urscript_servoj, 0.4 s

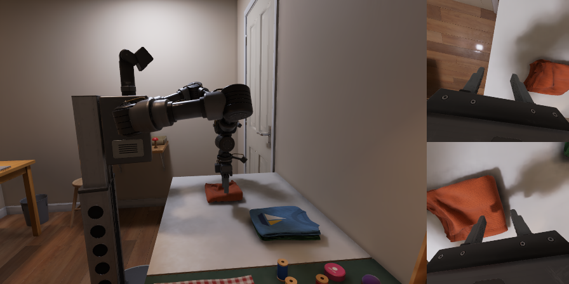R joints 101 25 -117 119 -64 -3 9, 445 -176 70, 1 3 -100, -15 -99 -3, 53. L joints 110 19 -114 92 -72 18 -29, 559 169 177, 0 0 -100, -19 -98 0, 58. Torso joints 716. Base. Camera 148 -1148 468, 24 95 -18, 97 -25 -2
servoj([1.7585, 0.4407, -2.0484, 2.0727, -1.1105, -0.0458, 0.1626]) # right
rq_move(131) # right
servoj([1.9218, 0.3315, -1.9834, 1.6123, -1.2627, 0.3175, -0.5002]) # left
rq_move(120) # left
set_torso([0.716])
set_base([0.000, 0.000, 0.0000])

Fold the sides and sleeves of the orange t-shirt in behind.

servoj([1.6760, 0.4372, -2.0660, 2.0239, -1.0726, -0.1137, 0.1137]) # right
set_base([0.000, 0.000, 0.0004])
